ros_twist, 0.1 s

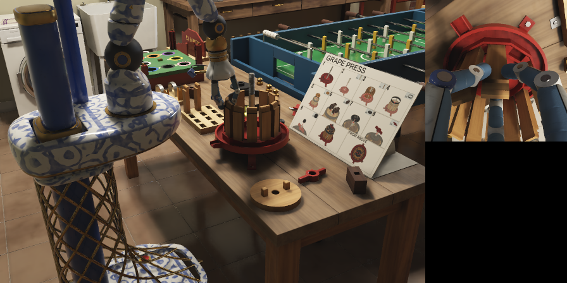R 348 -78 166, 6 -5 -100, 87 49 3, 19, tips 0 -16 146, 13 9 146, -18 10 149. Base. Camera -315 -1265 707, 41 79 -45, 88 -48 -4

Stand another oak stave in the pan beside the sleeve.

twist: {linear: {x: 0.000, y: 0.000, z: 0.000}, angular: {x: 0.00, y: 0.00, z: 0.00}}
gripper: {position: 0.017}
thumb: {thumb_x: 0.000, thumb_y: -0.012, thumb_z: 0.003}
index: {index_x: 0.024, index_y: -0.001, index_z: 0.007}
middle: {middle_x: -0.017, middle_y: 0.006, middle_z: 0.001}
cmd_vel: {linear: {x: 0.000, y: 0.000}, angular: {z: 0.00}}
